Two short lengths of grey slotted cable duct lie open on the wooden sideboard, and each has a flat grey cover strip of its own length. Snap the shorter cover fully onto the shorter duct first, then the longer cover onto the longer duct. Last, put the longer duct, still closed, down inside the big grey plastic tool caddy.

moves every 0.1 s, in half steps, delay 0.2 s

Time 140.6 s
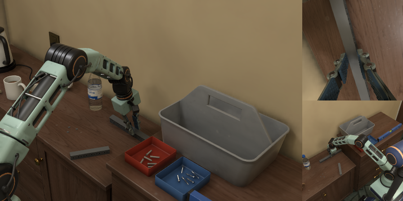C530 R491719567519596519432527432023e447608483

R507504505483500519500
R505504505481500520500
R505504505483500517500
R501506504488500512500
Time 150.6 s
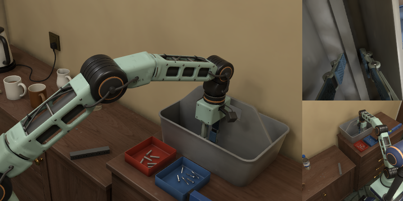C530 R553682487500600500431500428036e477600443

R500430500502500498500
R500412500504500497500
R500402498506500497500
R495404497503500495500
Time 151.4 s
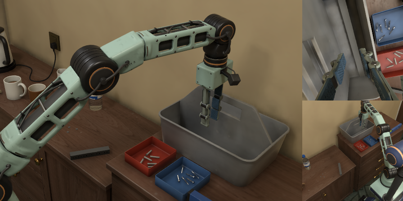C530 R551648486504600505431506428036e472593441

R464450482
R479472487
R491492495
hold
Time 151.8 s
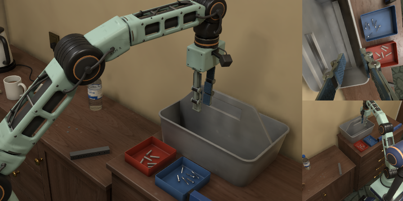C530 R543635482505600505431507428036e465585437

R500502500
hold
hold
hold
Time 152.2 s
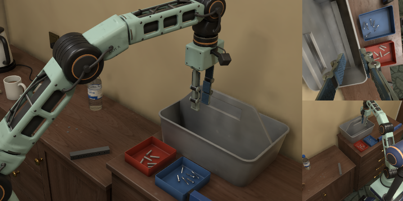C530 R542634482504600504431506428036e464584437

hold
hold
hold
hold
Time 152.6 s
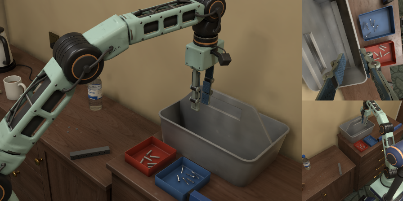C530 R542634481504600504431506428036e464584437

hold
hold
hold
hold
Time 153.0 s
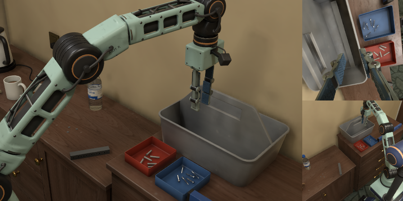C530 R542634482504600504431506428036e464584437

done
